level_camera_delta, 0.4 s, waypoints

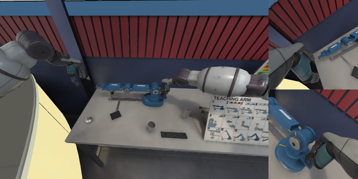R 261 511 598, 0 100 3, -21 -3 98, 20, tips 23 37 153, 30 78 154, 6 76 154. L -350 308 491, 1 100 0, -5 0 -100, 59, tips 22 -18 153, 30 -97 155, 6 -97 155. Base. Head 3 39. Camera 1482, 0 63 78, 100 0 0

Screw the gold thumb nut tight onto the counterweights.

R501503500500500500485t501512497i499492497m500496499 L500500500500500500499t500501500m500501500 B500500500
